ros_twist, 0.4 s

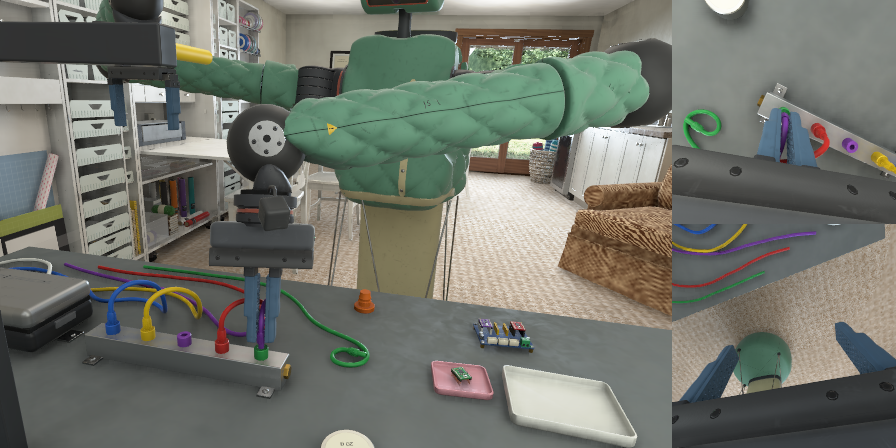R 650 -353 259, 0 0 -100, 0 -100 0, 110. L 920 32 61, 25 9 -96, 35 -94 0, 8. Camera 1301 242 316, -91 -30 -28, -33 94 4

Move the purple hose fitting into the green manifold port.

right_twist: {linear: {x: 0.000, y: 0.000, z: 0.000}, angular: {x: 0.00, y: 0.00, z: 0.00}}
right_gripper: {position: 0.110}
left_twist: {linear: {x: 0.000, y: 0.000, z: -0.020}, angular: {x: 0.00, y: 0.00, z: 0.00}}
left_gripper: {position: 0.000}
